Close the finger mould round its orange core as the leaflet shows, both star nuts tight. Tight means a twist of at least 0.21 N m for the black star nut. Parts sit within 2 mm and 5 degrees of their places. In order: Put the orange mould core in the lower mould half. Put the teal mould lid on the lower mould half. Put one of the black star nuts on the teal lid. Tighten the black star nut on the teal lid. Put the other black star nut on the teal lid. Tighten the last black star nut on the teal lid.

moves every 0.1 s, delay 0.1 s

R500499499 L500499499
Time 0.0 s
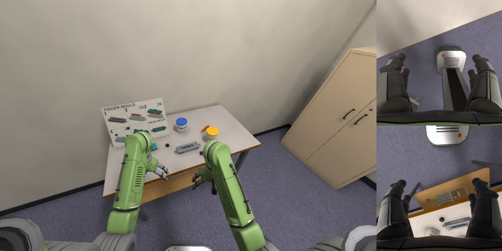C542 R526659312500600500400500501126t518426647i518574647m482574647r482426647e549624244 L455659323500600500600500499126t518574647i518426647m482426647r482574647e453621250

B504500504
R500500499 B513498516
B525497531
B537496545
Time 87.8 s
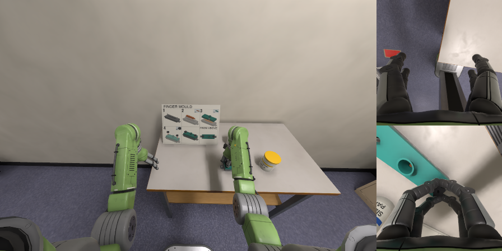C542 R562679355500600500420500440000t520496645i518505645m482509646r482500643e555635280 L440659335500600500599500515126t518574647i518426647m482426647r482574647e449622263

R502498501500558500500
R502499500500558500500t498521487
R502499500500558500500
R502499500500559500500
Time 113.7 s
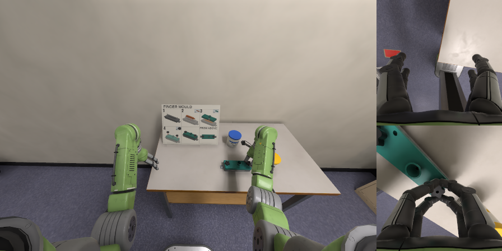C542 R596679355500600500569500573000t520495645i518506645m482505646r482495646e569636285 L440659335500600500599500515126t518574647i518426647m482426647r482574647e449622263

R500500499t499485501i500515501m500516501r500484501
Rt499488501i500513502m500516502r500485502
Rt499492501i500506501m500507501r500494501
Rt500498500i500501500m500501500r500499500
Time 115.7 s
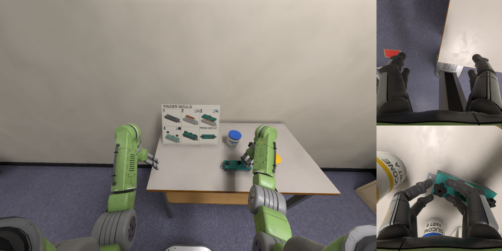C542 R595679354500600500410500456025t518480646i518521647m482521646r482479647e568629283 L440659335500600500599500515126t518574647i518426647m482426647r482574647e449622263

R499499498500443500500
R499499499501443500500
R500500499501443500500
R500500499500444500500
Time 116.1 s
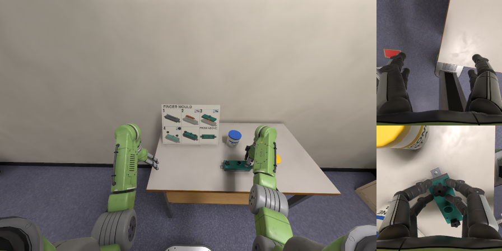C542 R595679354500600500474500403025t518480646i518521647m482521646r482479647e568626283 L440659335500600500599500515126t518574647i518426647m482426647r482574647e449622263

R500499499500444500500
R499498499500443500500
R499499499500443500500
R500499499500443500500
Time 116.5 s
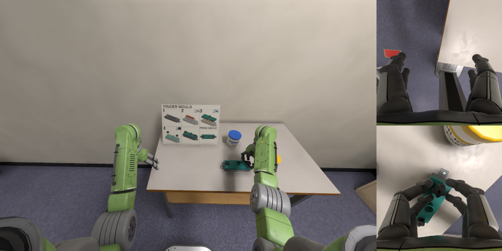C542 R595678354500600500555500417025t518480646i518521647m482521646r482479647e568623282 L440659335500600500599500515126t518574647i518426647m482426647r482574647e449622263

R500499499501445500500
R500499499501455500500
R499499499500468500500
R499499499500483500500
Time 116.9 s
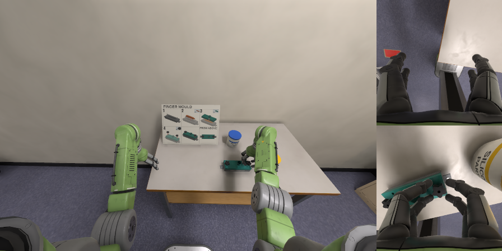C542 R595679354500600500597500474025t518480646i518521647m482521646r482479647e568620282 L440659335500600500599500515126t518574647i518426647m482426647r482574647e449622263

hold
hold
hold
R500499499500501500500t500505500i500495500m500496500r500505500
R500499499500502500500
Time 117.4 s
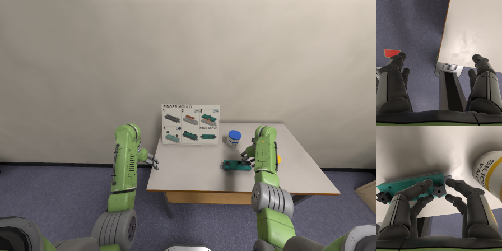C542 R595679354500600500599500484025t518480646i518521647m482521646r482479647e568620282 L440659335500600500599500515126t518574647i518426647m482426647r482574647e449622263

R500499499500504500500i500495500m500496500r500505500
R499499499500508500500t500505500i500495500m500496500r500505500
R499499499500516500500i500495500m500496500r500505500
R500500499500526500500t500505500i500495500m500496500r500505500
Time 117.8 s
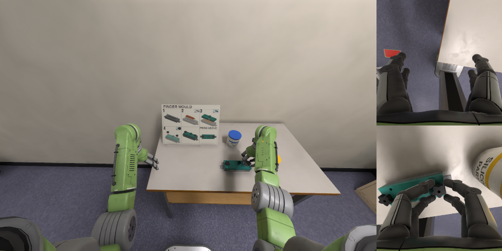C542 R595678354500600500597500477014t518485646i518515647m482516646r482485647e568620282 L440659335500600500599500515126t518574647i518426647m482426647r482574647e449622263

R500499499500540500500t500505500i500495500m500496500r500505500
R500499499500552500500t500505500i500501500m500496500r500505500e500499500 Le500501501
R500499499500557499500t500505500i500501500m500501500r500505500
R500499500500558499500t500505500i500502500m500501500r500505500
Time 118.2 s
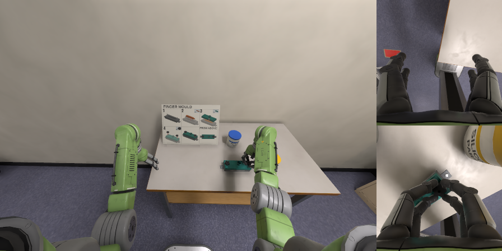C542 R595679354499600500570500428003t518491647i518511647m482513647r482490647e568621282 L440660335500600500599500515126t518574647i518426647m482426647r482574647e449623263

R500499500500559500500t500505497i500490496m500491496r500508496
R501500499500559500500t500514492i500477489m500477489r500520488
R501500498500559500500t500521486i500466479m500465480r500530479
R501498498500559499500t500524485i500466479
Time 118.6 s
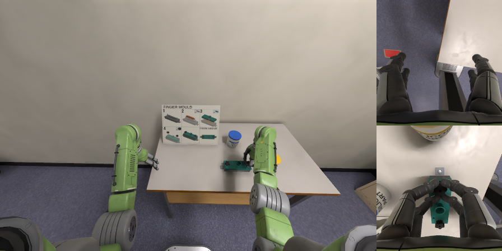C542 R595679354500600500490500401000t518493646i518509646m482509645r482497645e568625282 L440660335500600500599500515126t518574647i518426647m482426647r482574647e449623263

R500498499500559499500i500468480m500468480r500528481
R500498500500559500500i500471482m500469481
R501498500501559500500t497519489i500469480
R501498500500559500500t497519488
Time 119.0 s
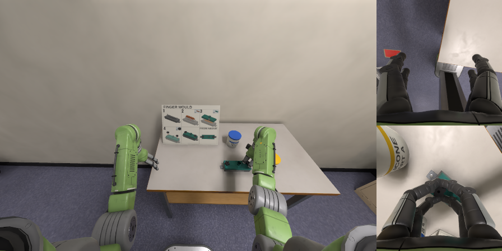C542 R595680354500600500417500444000t521498644i518506645m482508645r482498643e568628283 L440660335500600500599500515126t518574647i518426647m482426647r482574647e449623263

R501498500500558500500
R501498499500559500500i500468479m500468480
R501498499500559500500
R501498499500559500500
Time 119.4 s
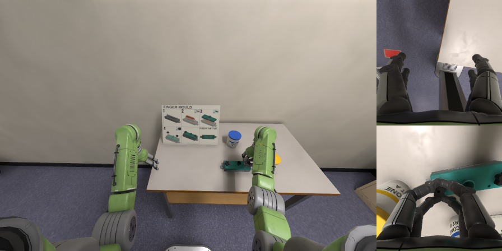C542 R595680354500600500404500528000t521498644i518505645m482508645r482498643e568631283 L440660335500600500599500515126t518574647i518426647m482426647r482574647e449623263

R501498499500559500500
R500498499500559500500
R500498499500558500500
R500498498500559500500
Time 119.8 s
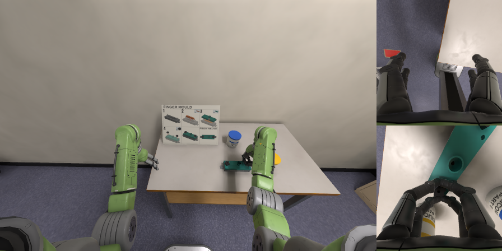C542 R595680354500600500460500592000t521497644i518506645m482508645r482498643e569634284 L440660335500600500599500515126t518574647i518426647m482426647r482574647e449623263

R500498498500559500500
R500498498500557500500
R499499498500546500500
R499499499500533500500
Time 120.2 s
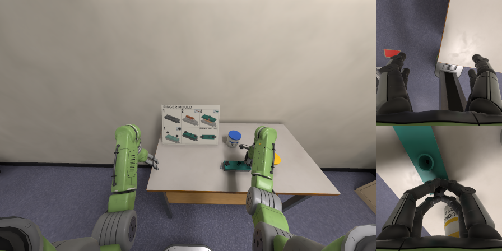C542 R595680354500600500544500590000t521497644i518506645m482508645r482498643e569636284 L440660335500600500599500515126t518574647i518426647m482426647r482574647e449623262

R499499499500517500500
R499498499500506500500t497515492i500475485m500475487r500521488
Rt497514492i500477486m500478488r500519489
Rt497513493i500478487
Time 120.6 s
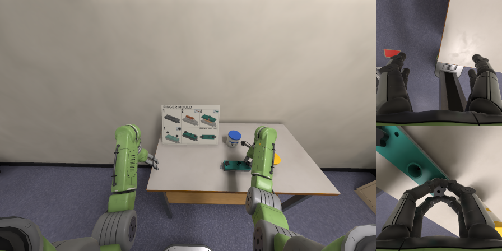C542 R595680354500600500570500572000t521497644i518505645m482508645r482498644e569636284 L440660335500600500599500515126t518574647i518426647m482426647r482574647e449623263

R499499498500499500500t498514492i500477486m500476487r500521488
R499499498500498500500t498508495i500485491m500484492r500513493
R499499499500495500500t499494500i500501498m500499498r500497500
R499499499500490500500t498485502i500512501m500510501r500485502
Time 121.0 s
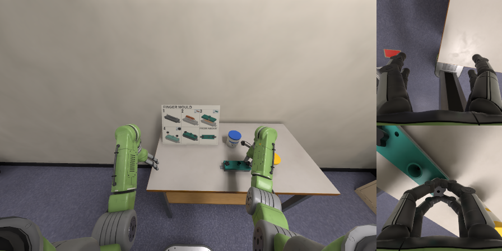C542 R595680354500600500569500572000t521497645i518506645m482508645r482497644e569636284 L440660335500600500599500515126t518574647i518426647m482426647r482574647e449623263

R498498498500483500500t498484503i500515502m500512502r500483503
R498498498500468500500t498486502i500515502m500513502r500482503
R499499499500453500500t499495500i500507501m500506501r500486502
R499500499500446500500t499500499i500501500m500502500r500496500
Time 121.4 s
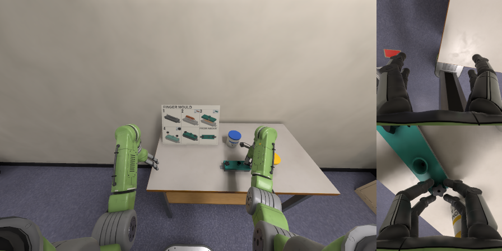C542 R595679354500600500546500589021t519481647i518518646m482518646r482482646e569636284 L440660335500600500599500515126t518574647i518426647m482426647r482574647e449623263

R499500499500445500500t500502500m500499500r500502500
R500499499500445500500
R500499499500446500500
R500499499501445500500
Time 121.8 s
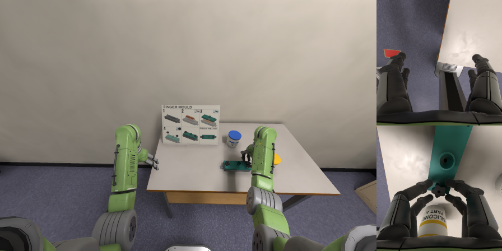C542 R595680354500600499467500594023t519481647i518520647m482520647r482479647e569634284 L440660335500600500599500515126t518574647i518426647m482426647r482574647e449623263

R499499499500445500500
R500498499500445500500
R499499499500445500500
R500500499500445500500
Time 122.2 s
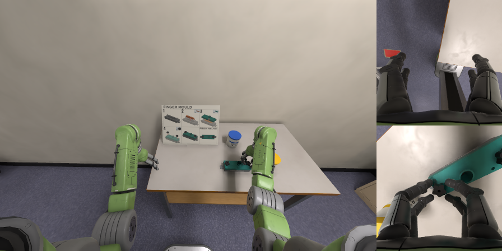C542 R595679355500600500408500540022t519481647i518519646m482519647r482481647e569632284 L440660335500600500599500515126t518574647i518426647m482426647r482574647e449623263

R500499499500445500500
R500499499500445500500
R499499499501445500500
R499499499501446500500
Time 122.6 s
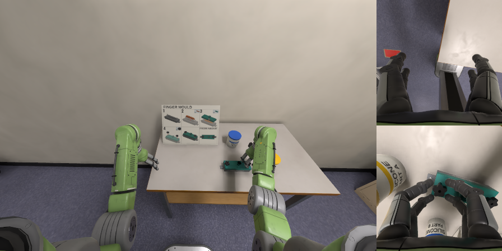C542 R595680354500600499408500460022t519481647i518519646m482519647r482481647e568630283 L440660335500600500599500515126t518574647i518426647m482426647r482574647e449623263

R500499498500445500500
R500499498500445500500
R500499499500445500500
R499499499500445500500
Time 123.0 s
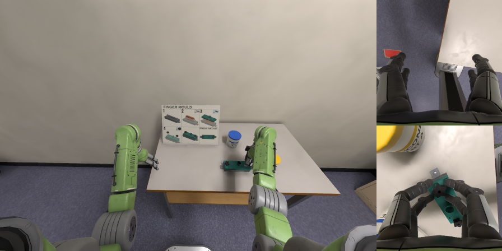C542 R595679354500600500467500406022t519481647i518519646m482519647r482481647e568627283 L440660335500600500599500515126t518574647i518426647m482426647r482574647e449623263

R499499499501445500500
R499499499501445500500
R500499499500446500500
R500499499500445500500
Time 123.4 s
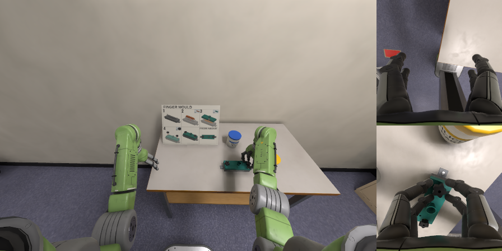C542 R595679354500600500546500411022t519481647i518519646m482519647r482481647e568624282 L440660335500600500599500515126t518574647i518426647m482426647r482574647e449623263

R500499499501447500500
R500499499501456500500
R500499499500468500500
R499499499500483500500
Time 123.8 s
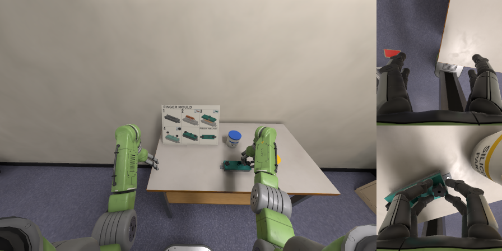C542 R595679354500600500594500467022t519481647i518519646m482519647r482481647e568622282 L440660335500600500599500515126t518574647i518426647m482426647r482574647e449623263

hold
hold
hold
R500499499500501500500t500505500i500495500m500495500r500505500
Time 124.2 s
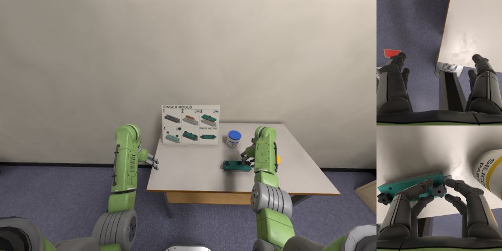C542 R595679355500600500598500482022t519481647i518519646m482519647r482481647e568621282 L440660335500600500599500515126t518574647i518426647m482426647r482574647e449623263

R500499499500502500500
R500499499500504500500t500505500m500495500r500505500
R500499499500508500500t500505500i500495500m500495500r500506500
R499499499500516500500t500505500i500495500m500495500r500506500
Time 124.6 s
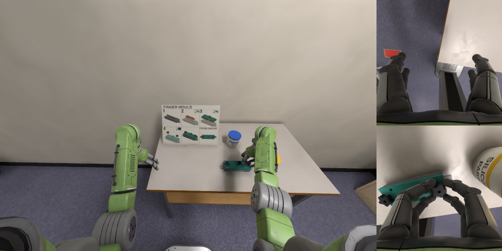C542 R595679355500600500597500477013t519486647i518515646m482515647r482485647e568621282 L440660335500600500599500515126t518574647i518426647m482426647r482574647e449623263

R499499499500526499500t500505500i500495500m500495500r500501500
R500499499500540499500t500505500i500495500m500500499
R500500499500552500500t500505500i500495500m500500499
R500500500500557500500t500501499i500495500
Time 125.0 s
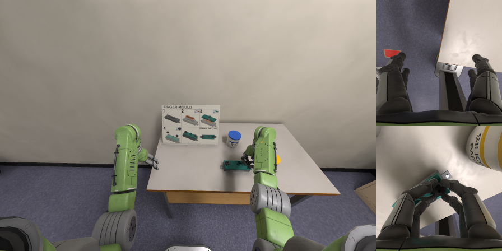C542 R595679355500600500576500435003t519490648i518509647m482513647r482487647e568623282 L440660335500600500599500515126t518574647i518426647m482426647r482574647e449623263

R500500499500558500500t500506497i500495497m500493497r500507497
R500499498500559500500t499516492i500482490m500479491r500522490
R499499497500559500500t500524487i500472481m500467482r500533481
R498499498500559500500t500525485i500468478m500466479r500531480
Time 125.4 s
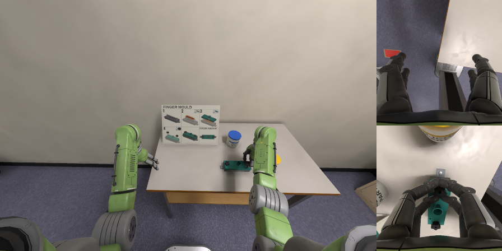C542 R595680354500600500499500400000t519494646i518505645m482509645r482493645e568626282 L440660335500600500599500515126t518574647i518426647m482426647r482574647e449623263

R499498499500558500500i500469479
R499498499500559500500m500470481r500529481
R500498499500559500500
R499498499500558500500
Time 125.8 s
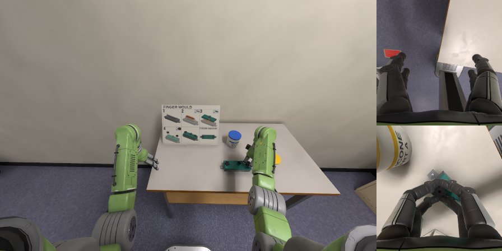C542 R595680354500600500423500437000t520495646i518505645m482505644r482494644e568630283 L440660335500600500599500515126t518574647i518426647m482426647r482574647e449623263

R499498499500559500500
R499498499500559500500
R499498499500558500500
R499498499500559500500
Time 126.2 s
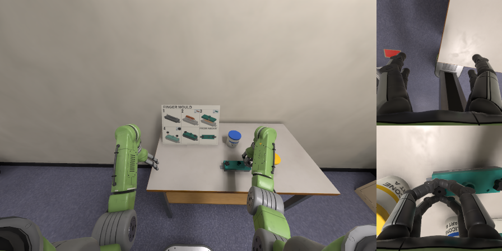C542 R595680354500600500402500519000t520495646i518505645m482505644r482494644e568632283 L440660335500600500599500515126t518574647i518426647m482426647r482574647e449623263

R499498499500559500500m500472481
R499498499500558500500
R499498499500558500500t498523486
R499498500500559500500
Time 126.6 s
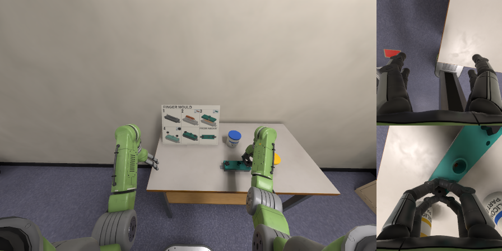C542 R595680354500600500451500587000t520495646i518505645m482505644r482494644e568635284 L440660335500600500599500515126t518574647i518426647m482426647r482574647e449623263

R499498500500559500500
R499498500500559500500
R499498500500557500500
R500498500500546499500
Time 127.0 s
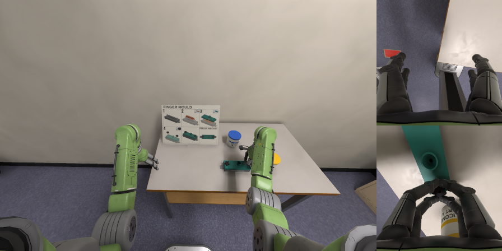C542 R595680354499600500536501593000t520495646i518505645m482505644r482494644e569637285 L440660335500600500599500515126t518574647i518426647m482426647r482574647e449623263

R500498500501532499500
R500498500501517500500
hold
R500498500500501500500
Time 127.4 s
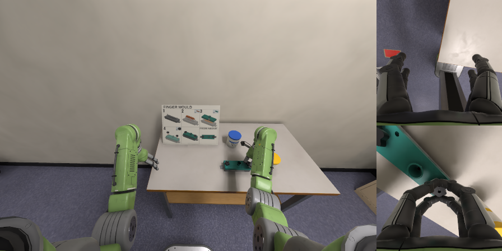C542 R595680354500600500570500571000t520495646i518505645m482505644r482494644e569638285 L440660335500600500599500515126t518574647i518426647m482426647r482574647e449623263

hold
hold
R499499499500500500500
hold
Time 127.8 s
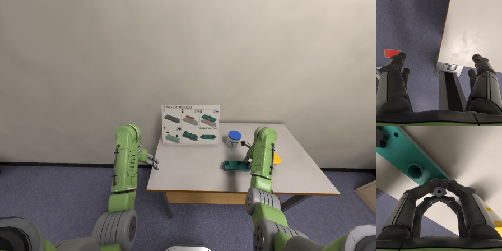C542 R595680354500600500571500571000t520495646i518505645m482505644r482494644e569638285 L440660335500600500599500515126t518574647i518426647m482426647r482574647e449623263

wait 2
R499499499500500500500
hold
Rt499522486
Ri500470479m500473481r500528481
Rt499521485i500471479r500527481
R500499499500498500500t499516488i500476483m500478485r500523485
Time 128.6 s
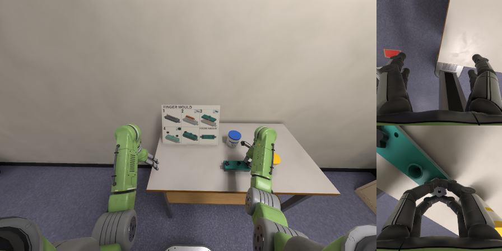C542 R595680354500600500571500570000t520496645i518505645m482505644r482494644e569638285 L440660335500600500599500515126t518574647i518426647m482426647r482574647e449623263

R500498500500496500500t499501495i500493494m500494495r500507495
R500497500500492500500t499486501i500512502m500512502r500489502
R499497500501487500500t499482502i500519503m500518503r500484502
R500497499501474500500t499483503i500520504m500519504r500483503
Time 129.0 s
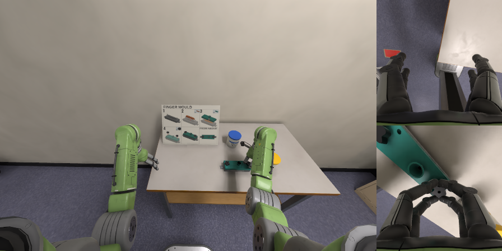C542 R595680354499600500564501577003t520489644i518508644m482509644r482489644e569637285 L440660335500600500599500515126t518574647i518426647m482426647r482574647e449623263

R500499498500458500500t499491502m500511502r500489502
R500500499500448500500t499499501i500504501m500503501r500497501
R499500499500445500500t500502500i500499500m500498500r500502500
R500499499500445500500t500503500i500497500
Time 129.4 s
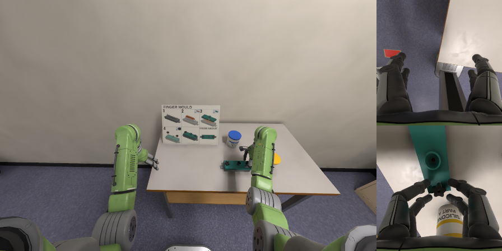C542 R595680355500600500506500600031t518477647i518524647m482523647r482477647e569636285 L440660335500600500599500515126t518574647i518426647m482426647r482574647e449623263

R499499499500445500500i500497500r500503500
R499499499500445500500t500502500m500499500
R500499499500445500500i500498500m500499500
R500499498500445500500
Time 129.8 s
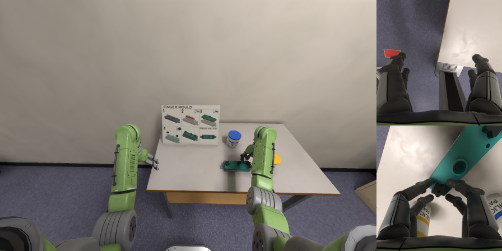C542 R595680354500600500431500572026t519479647i518521647m482521647r482480647e569635284 L440660335500600500599500515126t518574647i518426647m482426647r482574647e449623263

R500499499501445500500m500499500
R499500499501445500500t500501500i500499500m500499500r500501500
R500499499500446499500
R499499499500445500500
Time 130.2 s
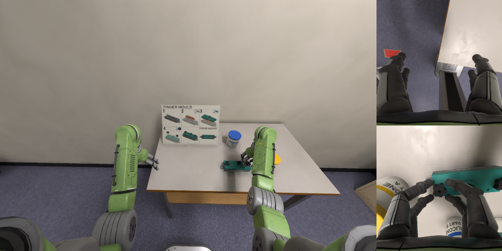C542 R595680354500600500400500499023t519480646i518520647m482520647r482480647e569633284 L440660335500600500599500515126t518574647i518426647m482426647r482574647e449623263

R499499499500445500500
R500499499500445500500
R500499499500445500500
R500499498500445500500
